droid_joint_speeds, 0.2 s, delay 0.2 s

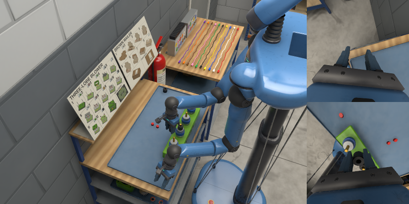R joints -50 30 80 0 -110 164, 419 184 206, 0 0 -100, 91 -42 0, 33. L joints 39 -8 113 -11 -81 -155, 353 492 127, 18 38 -91, 90 -43 0, 47. Torso joints 809. Base. Camera 41 1214 1557, 30 -63 -71, -91 -41 -2

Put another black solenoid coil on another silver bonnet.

[-0.10, -0.01, -0.06, 0.01, 0.11, 0.01, 0.71, 0.00, 0.00, 0.00, 0.00, 0.00, 0.00, 0.50, 0.000, 0.000, 0.000, 0.00]
